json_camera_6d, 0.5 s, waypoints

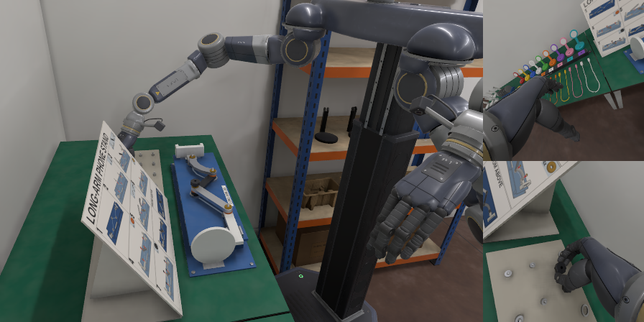R -372 49 1090, -6 88 47, -56 36 -75, 22, tips 15 27 124, 24 64 125, 7 64 125, -10 40 58, -21 40 53. L 248 112 536, -6 88 47, 86 -19 47, 96, tips 15 12 123, 21 -106 124, 4 -106 125, -13 -107 122, -28 -104 102. Base. Camera 613, 6 -88 -47
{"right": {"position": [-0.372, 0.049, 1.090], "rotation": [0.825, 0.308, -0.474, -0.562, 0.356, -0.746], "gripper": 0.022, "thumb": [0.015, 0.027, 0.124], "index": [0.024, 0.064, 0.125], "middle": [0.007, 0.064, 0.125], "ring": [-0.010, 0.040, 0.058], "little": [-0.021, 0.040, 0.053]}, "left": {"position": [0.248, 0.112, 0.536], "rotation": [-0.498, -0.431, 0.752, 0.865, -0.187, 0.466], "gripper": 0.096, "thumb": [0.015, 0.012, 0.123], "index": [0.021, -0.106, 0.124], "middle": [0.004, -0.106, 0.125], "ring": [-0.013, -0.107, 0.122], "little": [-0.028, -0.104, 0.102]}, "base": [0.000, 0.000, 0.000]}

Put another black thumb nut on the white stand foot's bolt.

{"right": {"position": [-0.307, -0.009, 1.053], "rotation": [0.974, 0.151, -0.170, -0.220, 0.443, -0.869], "gripper": 0.007, "thumb": [0.016, 0.034, 0.123], "index": [0.023, 0.059, 0.124], "middle": [0.006, 0.060, 0.123], "ring": [-0.010, 0.042, 0.057], "little": [-0.022, 0.042, 0.051]}, "left": {"position": [0.248, 0.112, 0.536], "rotation": [-0.498, -0.431, 0.752, 0.865, -0.188, 0.466], "gripper": 0.096, "thumb": [0.015, 0.012, 0.123], "index": [0.021, -0.106, 0.124], "middle": [0.004, -0.106, 0.125], "ring": [-0.013, -0.107, 0.122], "little": [-0.028, -0.104, 0.102]}, "base": [0.000, 0.000, 0.000]}
